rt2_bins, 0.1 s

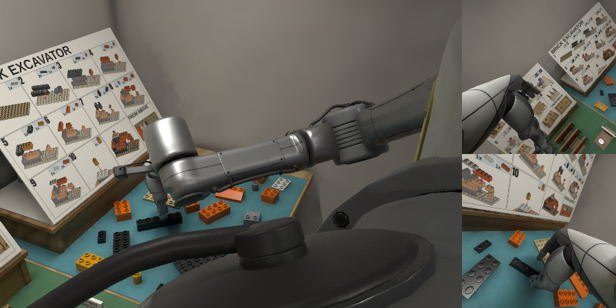R 654 -171 48, 1 0 -100, 84 -54 1, 21, tips 14 24 134, 17 77 136, 7 47 80, -10 44 72. L 607 185 370, 0 0 -100, -100 0 0, 104, tips 9 10 133, 25 -112 135, 6 -113 135, -11 -113 131. Base. Camera 87 282 581, 55 -67 -50, -77 -63 0

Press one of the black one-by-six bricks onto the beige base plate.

0 127 129 123 129 129 128 216 129 130 128 129 125 128 128 128 128 128 128 128 128 128 128 128 128 128 0 128 128 128 128 128 128 128 128 128 128 128 128 128 128 128
